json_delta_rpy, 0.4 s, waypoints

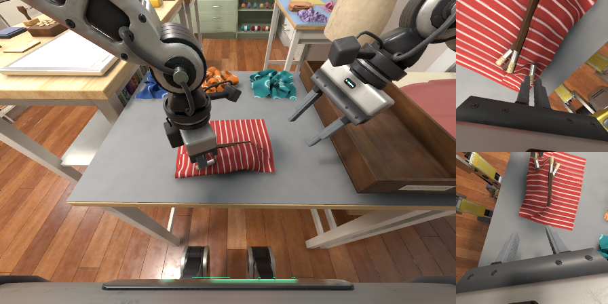R 357 -156 109, 0 43 -91, 87 45 21, 55. L 320 61 50, 0 0 -100, -92 -40 0, 10. Base. Head 0 53. Camera 115 0 347, 61 0 -80, 0 -100 0

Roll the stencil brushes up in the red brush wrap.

{"right": {"position": {"x": -0.1, "y": -0.1, "z": 0.0}}, "left": {"position": {"x": 3.2, "y": 7.2, "z": 30.3}, "rotation": {"roll": 0.2, "pitch": 0.1, "yaw": -8.4}, "grip": 0.23}}
